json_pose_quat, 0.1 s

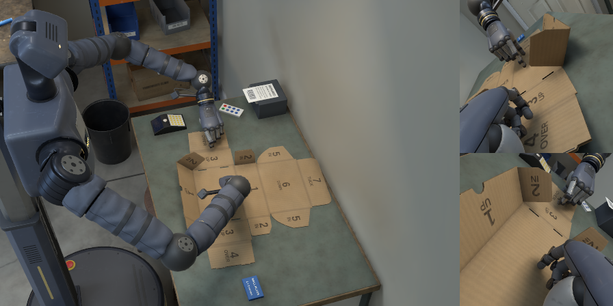R 509 -73 16, 1 1 -100, 6 100 1, 55, tips 14 -2 124, 14 91 125, 6 44 73, -9 41 65, -21 40 59. L 515 205 5, 1 -22 -98, -1 98 -22, 29, tips 16 -16 107, 16 -78 108, 6 -44 74, -10 -40 66, -22 -39 59. Base. Camera 221 -1229 1543, 17 66 -74, 97 -25 0
{"right": {"position": [0.509, -0.073, 0.016], "rotation": [0.005, 0.030, 1.000, 0.004], "gripper": 0.055, "thumb": [0.014, -0.002, 0.124], "index": [0.014, 0.091, 0.125], "middle": [0.006, 0.044, 0.073], "ring": [-0.009, 0.041, 0.065], "little": [-0.021, 0.040, 0.059]}, "left": {"position": [0.515, 0.205, 0.005], "rotation": [0.004, -0.004, 0.994, -0.111], "gripper": 0.029, "thumb": [0.016, -0.016, 0.107], "index": [0.016, -0.078, 0.108], "middle": [0.006, -0.044, 0.074], "ring": [-0.010, -0.040, 0.066], "little": [-0.022, -0.039, 0.059]}, "base": [0.000, 0.000, 0.000]}

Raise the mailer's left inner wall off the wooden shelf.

{"right": {"position": [0.506, -0.075, 0.003], "rotation": [0.000, 0.028, 1.000, 0.000], "gripper": 0.052, "thumb": [0.015, 0.002, 0.125], "index": [0.015, 0.093, 0.125]}, "left": {"position": [0.516, 0.197, 0.025], "rotation": [0.001, -0.004, 0.994, -0.113], "thumb": [0.016, -0.017, 0.107], "index": [0.016, -0.077, 0.107], "little": [-0.021, -0.039, 0.059]}}
